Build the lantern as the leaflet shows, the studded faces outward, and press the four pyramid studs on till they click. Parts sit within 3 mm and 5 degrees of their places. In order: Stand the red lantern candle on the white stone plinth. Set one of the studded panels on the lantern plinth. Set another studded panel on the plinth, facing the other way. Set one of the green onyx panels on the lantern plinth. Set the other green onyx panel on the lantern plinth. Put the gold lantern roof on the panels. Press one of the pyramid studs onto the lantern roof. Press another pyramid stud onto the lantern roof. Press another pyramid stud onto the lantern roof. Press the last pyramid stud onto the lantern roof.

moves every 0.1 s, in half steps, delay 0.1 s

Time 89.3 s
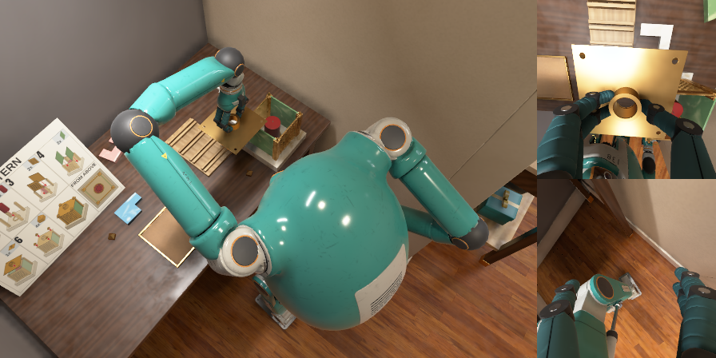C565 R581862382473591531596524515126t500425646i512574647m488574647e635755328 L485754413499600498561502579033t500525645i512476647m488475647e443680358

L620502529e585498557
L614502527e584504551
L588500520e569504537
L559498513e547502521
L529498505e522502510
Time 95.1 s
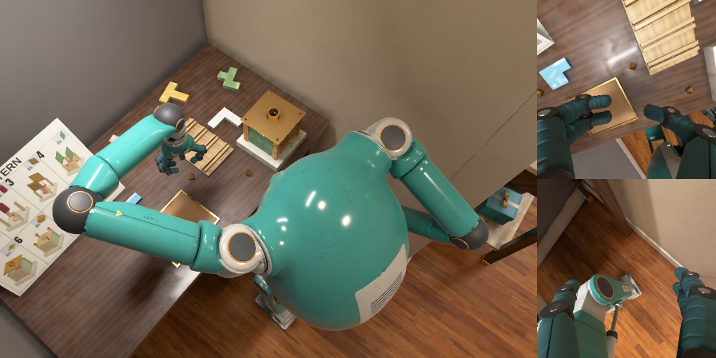C565 R581862382473591531596524515126t500425646i512574647m488574647e636755328 L439769376499600499593501537037t500528630i512474630m488475631e410695308

L409540433500522500500t500499499i500501500m500500499
L410540434500520500500t500497497m500499500
L408540435500520500500i500497501
L407540433500522500500m500498501
L407542433502522499500
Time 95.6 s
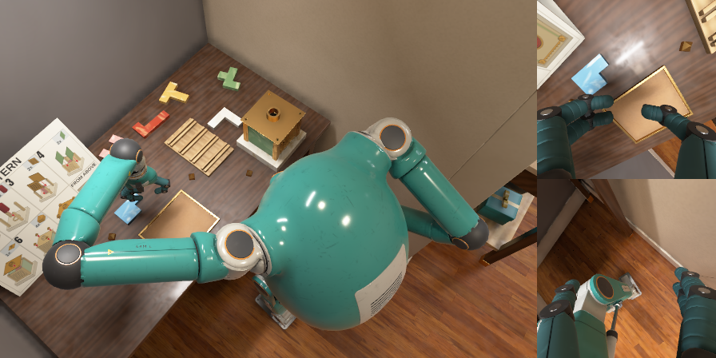C565 R581862382473591531596524515126t500425646i512574647m488574647e636755328 L414780358499600499598501518033t500526630i512476630m488476630e410702285

L410542434502522499500e513510450
L412542436500522500500
L418540442501520502500
L437538455501514502500
L459530471500510500500
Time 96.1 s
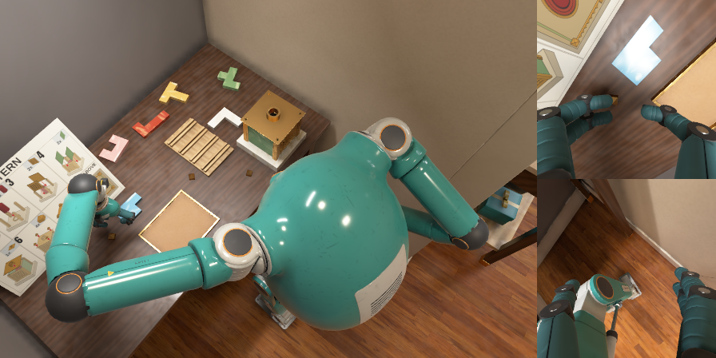C565 R581862382473591531596524515126t500425646i512574647m488574647e636755328 L390791341500600500600500498034t500526629i512475630m488475631e412705275

L481516485
hold
hold
L501500502
L501502502t500499500
L504516499
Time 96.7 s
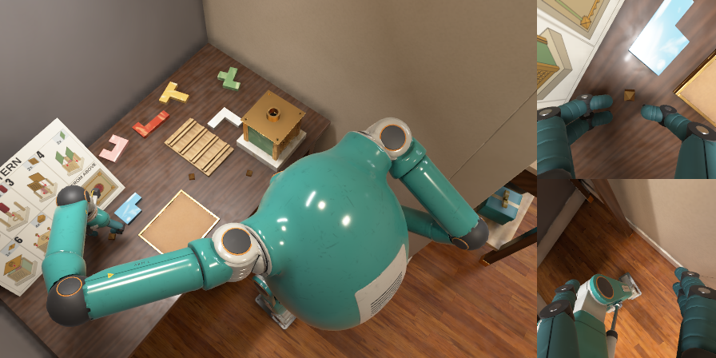C565 R581862382473591531596524515126t500425646i512574647m488574647e635755328 L386794338500600500600500495034t500526629i512475630m488475631e412706275

L507530496
L506538498
L504538499
L502534499
L500528500
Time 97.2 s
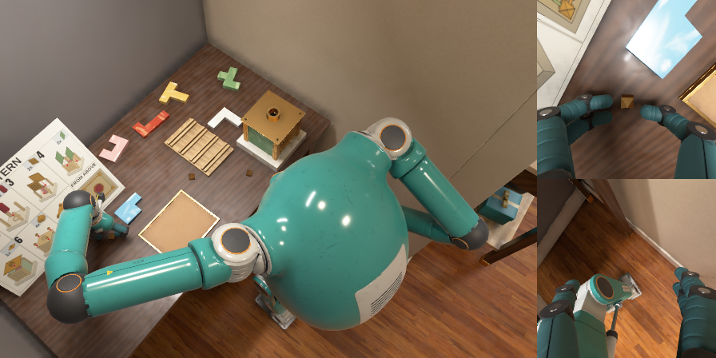C565 R581862382473591531596524515126t500425646i512574647m488574647e635755328 L387803337500600500600500495033t500525629i512475630m488475631e411709277

L500516500
L500506500
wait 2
Lt500499500i500501500m500501500
L499500498t500494498i500505499m500505498
Lt500499500i500501500m500502500
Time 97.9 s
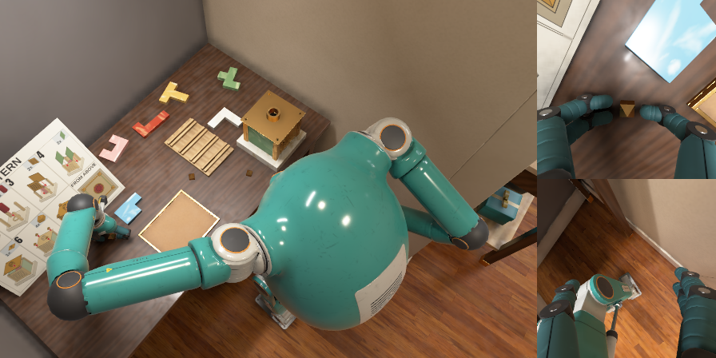C565 R581862382473591531596524515126t500425646i512574647m488574647e635755328 L387806337500600500600500495030t500524629i512476630m488476630e410709278

Lt500494497i500505498m500506498
Lt500500501i500501501m500501501
Lt500498499i500503499m500502499
Lt500502502i500500501m500499501
hold
Lt500497501i500504501m500504501
Lt500495501
Lt500495500i500505500m500505500
Lt500496500i500505500m500505500
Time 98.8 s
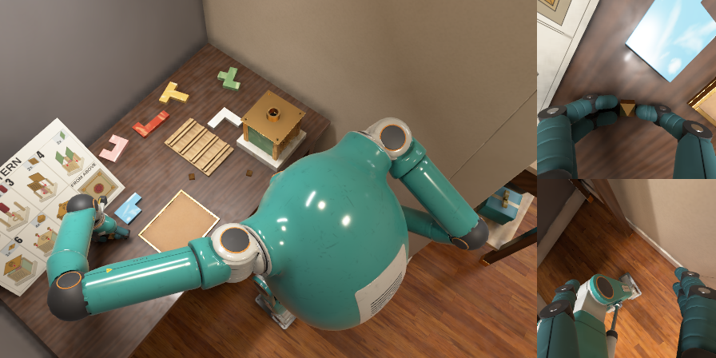C565 R581862382473591531596524515126t500425646i512574647m488574647e635755328 L387806337500600500600500495018t500518630i512483631m488483631e410709278

Lt500497500i500505500m500505500
Lt500502500i500501500m500501500
Lt500495496i500505497m500505497
Lt500488492i500510494m500510494
Lt500483489i500513492m500513492
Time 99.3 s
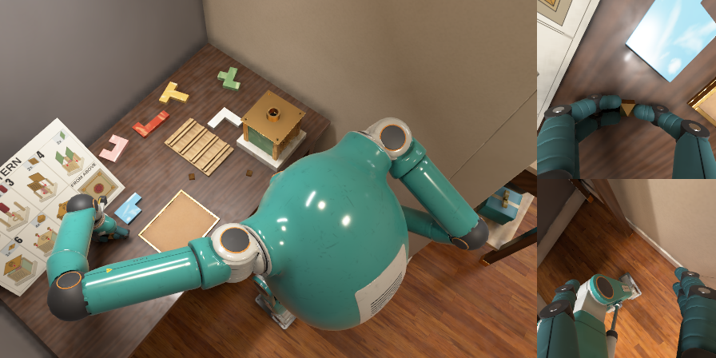C565 R581862382473591531596524515126t500425646i512574647m488574647e635755328 L387806337500600500600500495013t500516629i512486630m488486630e410709278

Lt500485490
L500490500t500483490i500514493m500514493
L500474500
L500452500m500515492
L502432499i500515492
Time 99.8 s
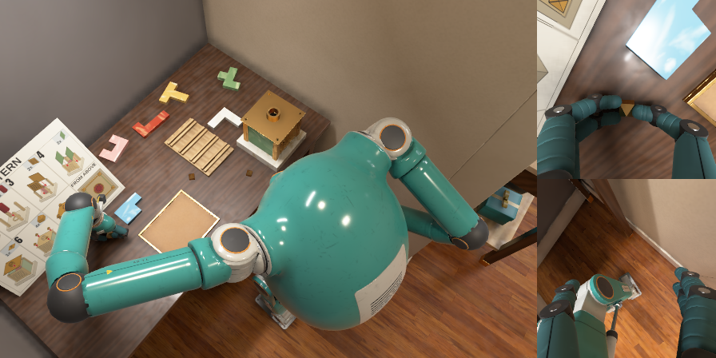C565 R581862382473591531596524515126t500425646i512574647m488574647e635755328 L387800337500600500600500495012t500515629i512486630m488486631e411708276

L502430499
L500446500500502500500
L501468502
L500488500
hold
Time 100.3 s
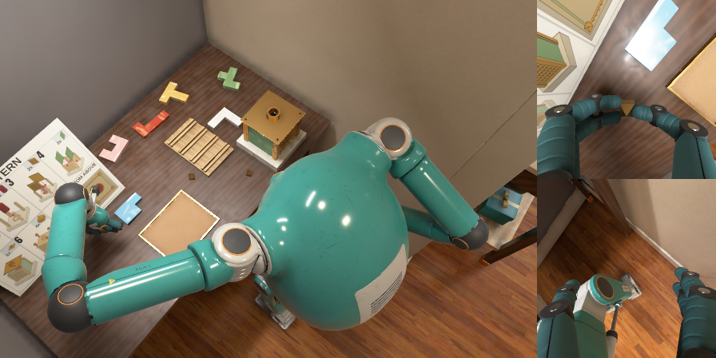C565 R581862382473591531596524515126t500425646i512574647m488574647e635755328 L388788337500600500600500494012t500515629i512486631m488486631e414705272

hold
hold
L518494515500502500500
L538488534500506500500e495492516
L561480554500510500500e491486530
L579474569500514500500
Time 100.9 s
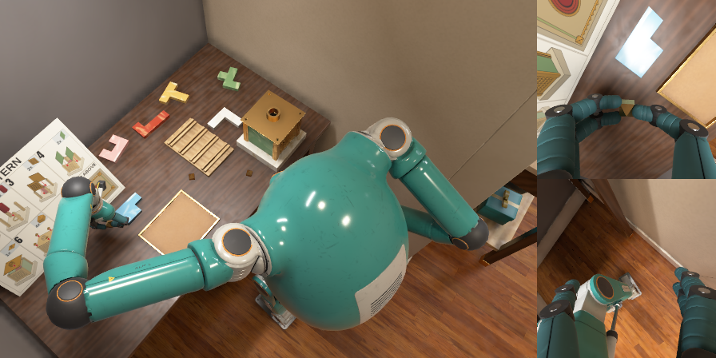C565 R581862382473591531596524515126t500425646i512574647m488574647e636755328 L395786344500600500600500490012t500515629i512486631m488486631e413704275

L590472578500516500500
L593472580500516500500
L593472580500516500500e485484578
L591470580499516498500e490478585
L591470580499516498500e494480592
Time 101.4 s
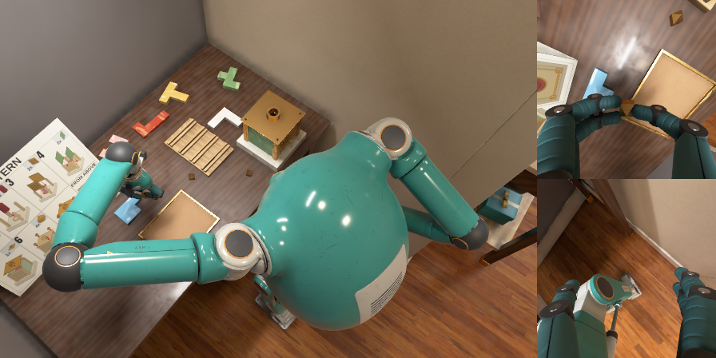C565 R581862382473591531596524515126t500425646i512574647m488574647e635755328 L420778365499600500597501475012t500515629i512486631m488486631e409700295

L593472580499516498500e500482597
L593470580502514499500e506482599
L593472580502514499500e517480604
L591472580500516500500
L590474578499516498500
